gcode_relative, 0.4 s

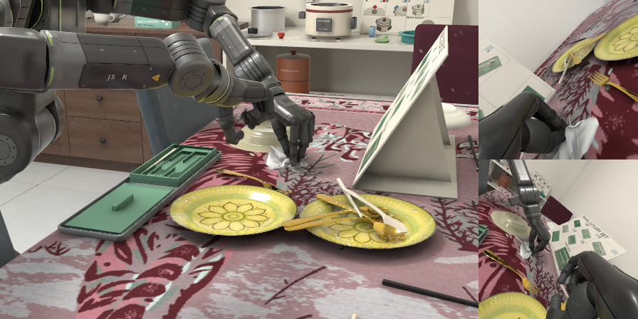R 460 -254 887, 21 27 -94, 58 74 34, 9, tips 18 30 106, 18 64 108, 7 44 74, -10 41 66, -22 39 60. L 554 -34 771, 17 -21 -96, -63 73 -27, 0, tips 16 -42 125, 24 -51 126, 6 -41 123, -10 -43 56, -22 -42 51. Base. Camera 479 -1302 1197, -3 95 -32, 100 3 -1

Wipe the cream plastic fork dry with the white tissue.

T1 G91 G1 X0.4 Y-0.1 Z-0.2 A0.0 B0.0 C0.0 S8.2
T2 G91 G1 X2.1 Y-3.8 Z-0.4
